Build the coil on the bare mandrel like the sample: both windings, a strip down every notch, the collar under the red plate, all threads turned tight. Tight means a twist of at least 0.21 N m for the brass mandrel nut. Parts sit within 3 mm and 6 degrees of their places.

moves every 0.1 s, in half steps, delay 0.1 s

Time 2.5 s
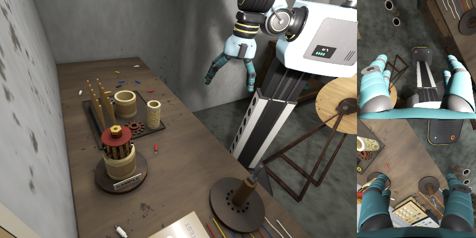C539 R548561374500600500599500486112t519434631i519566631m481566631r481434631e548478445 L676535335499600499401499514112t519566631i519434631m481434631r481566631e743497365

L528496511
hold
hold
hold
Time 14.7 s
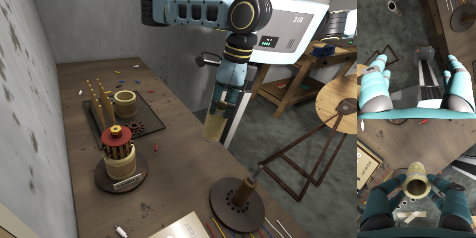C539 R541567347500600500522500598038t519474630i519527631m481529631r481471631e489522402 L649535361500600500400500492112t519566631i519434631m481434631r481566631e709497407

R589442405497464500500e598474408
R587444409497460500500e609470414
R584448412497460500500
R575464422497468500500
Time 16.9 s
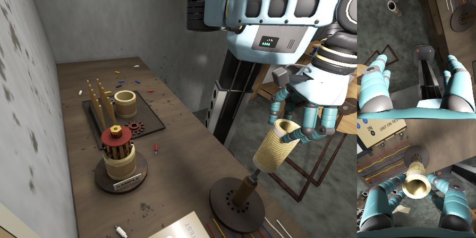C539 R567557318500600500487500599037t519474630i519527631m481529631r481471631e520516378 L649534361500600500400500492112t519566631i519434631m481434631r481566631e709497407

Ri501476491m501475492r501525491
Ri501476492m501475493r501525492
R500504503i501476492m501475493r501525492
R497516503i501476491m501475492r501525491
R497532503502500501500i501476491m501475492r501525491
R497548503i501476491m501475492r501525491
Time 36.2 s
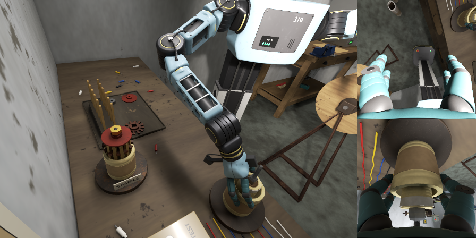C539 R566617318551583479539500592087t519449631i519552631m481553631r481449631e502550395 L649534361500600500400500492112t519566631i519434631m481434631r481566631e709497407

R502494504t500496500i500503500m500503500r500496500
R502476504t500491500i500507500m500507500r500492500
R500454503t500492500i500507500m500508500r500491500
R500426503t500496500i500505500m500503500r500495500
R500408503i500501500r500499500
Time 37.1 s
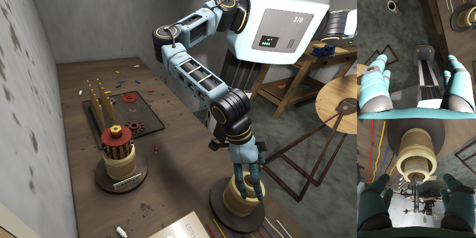C539 R566600318551583478540500592104t519440631i519560631m481560631r481440631e498544395 L649534361500600500400500492112t519566631i519434631m481434631r481566631e709497407

hold
hold
hold
hold
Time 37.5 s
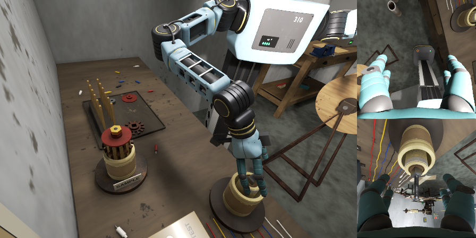C539 R566597318551583479539500592104t519440631i519560631m481560631r481440631e498543395 L649534361500600500400500492112t519566631i519434631m481434631r481566631e709497407

R490488512t499512500i500488500m500489500r500511500
R476480524i500487500
R449482543502502504500t500512500i500488500m500490499r500511499
R429494561503504508500t500512500i500488500m500490499r500510499
R412508575507506514500t500512500i500488500m500489500r500511500
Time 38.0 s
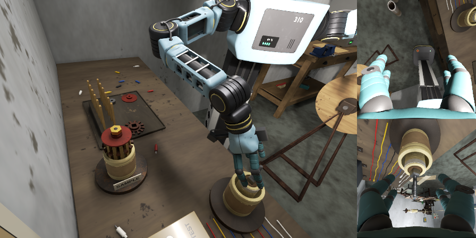C539 R562595321550584478540500592081t518451631i519549631m481550631r481450631e495542398 L649535361500600500400500492112t519566631i519434631m481434631r481566631e709497407

R404520581510508516500t500512500i500488500m500488500r500512500
R400526585510508519500t500511500i500488500m500488500r500512500
R399532587510508519500t500505500i500495500m500489500r500511500
R399534587508508518500t500504500i500495500m500495500r500505500
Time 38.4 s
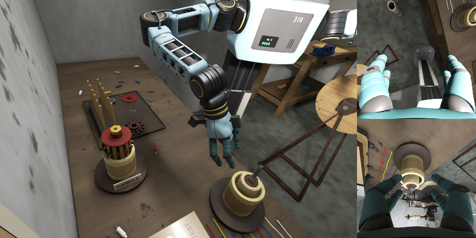C539 R547597333542588480544500590053t518466631i519535631m481537631r481463631e486537410 L649534361500600500400500492112t519566631i519434631m481434631r481566631e709497407

R399534587510506516500t500501500i500499500m500499500r500501500
R399534587510506516500t500506499i500491499m500493499r500507499
R399536587510506516500t500501500i500499500m500499500r500501500
R400536585510508516500t500506499i500491498m500490498r500510498
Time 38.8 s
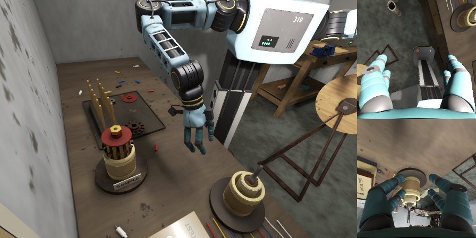C539 R530603347533593482547500588044t518470631i519531631m481531631r481469631e480531423 L649534361500600500400500492112t519566631i519434631m481434631r481566631e709497407

R400534585510508516500t500499500i500501500m500501500r500499500
R400534585510508516500t500498500m500501500
R400534585511506515500
R400534585511506515500e498472551
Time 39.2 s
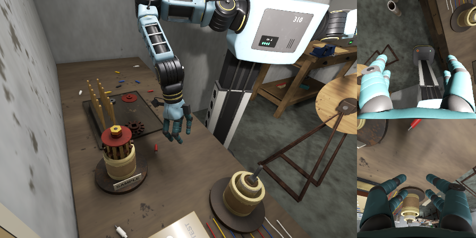C539 R513609360524596485551500586039t518472631i519527631m481528631r481472631e478524434 L649534361500600500400500492112t519566631i519434631m481434631r481566631e709497406

R400534585511506515500e501476548
R400534585510508516500e503472542
R400536585510508516500e504474535
R400534585511508518500
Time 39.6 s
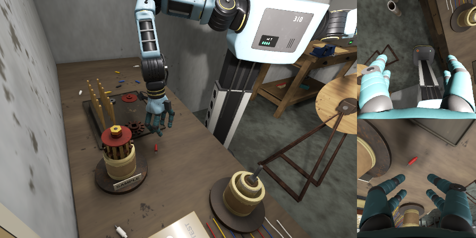C539 R496615374516598490554500584042t518470631i519529631m481529631r481470631e477519443 L649534361500600500400500492112t519566631i519434631m481434631r481566631e709497406

R400534585513508519500
R401536584513508519500
R404540581513508519500
R417544569
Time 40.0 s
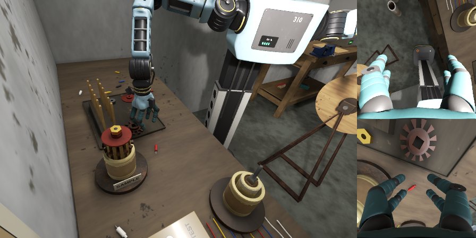C539 R479621388506600496558500581042t518470631i519529631m481529631r481470631e478515447 L649534361500600500400500492112t519566631i519434631m481434631r481566631e709497406

R436550556
R460548537
R480542520
R495528509
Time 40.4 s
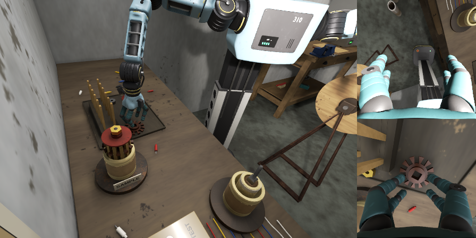C539 R467629397501600499560500580042t518470631i519529631m481529631r481470631e478516446 L649534361500600500400500492112t519566631i519434631m481434631r481566631e709497406

hold
hold
hold
hold
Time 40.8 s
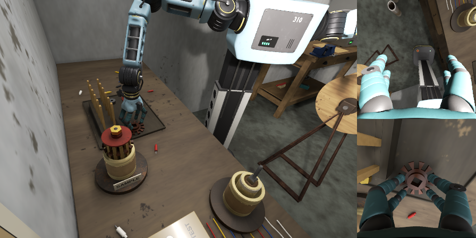C539 R466633398501600500560500580042t518470631i519529631m481529631r481470631e478517444 L649534361500600500400500492112t519566631i519434631m481434631r481566631e709497406

hold
hold
R501498498
hold
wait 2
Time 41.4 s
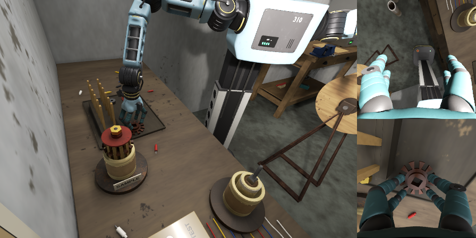C539 R466633398500600500560500580042t518470631i519529631m481529631r481470631e478517444 L649534361500600500400500492112t519566631i519434631m481434631r481566631e709497406

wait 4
R503510503502502501500
R502520504
R502526504
R502524504
